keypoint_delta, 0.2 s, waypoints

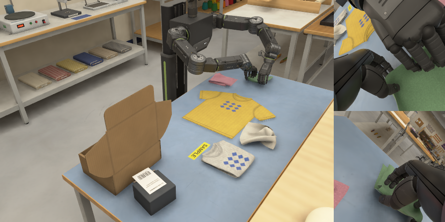R 487 859 1683, 11 98 13, 63 -17 76, 24, tips 13 21 104, 18 57 106, 3 58 105, -12 58 103, -24 59 93. L 557 858 1625, 11 98 13, 64 -17 75, 24, tips 13 -21 104, 18 -59 105, 2 -57 106, -11 -58 103, -25 -59 93. Base. Camera 882, -2 55 84, 100 4 0

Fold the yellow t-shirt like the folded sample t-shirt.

R497500497494501492507498508t500494500i500506499m500505500r501504499l501505499 L497500497507498507494501492t500505500i500497500m501494499r501495499l501495499
